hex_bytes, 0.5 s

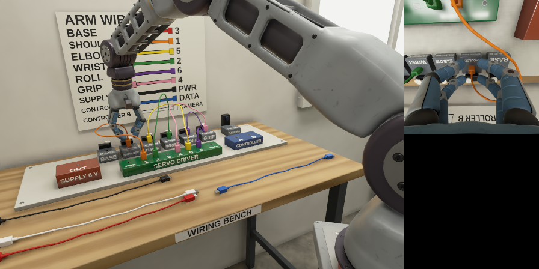R -250 280 829, -5 99 11, -90 0 -43, 21, tips 18 -18 147, 18 19 146, -18 19 147, -18 -19 147. Camera 376, -1 34 94, 100 4 0

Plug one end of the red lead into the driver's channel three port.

7A47F126082F82F7A5D3E8007F4800800800800800800800800800800
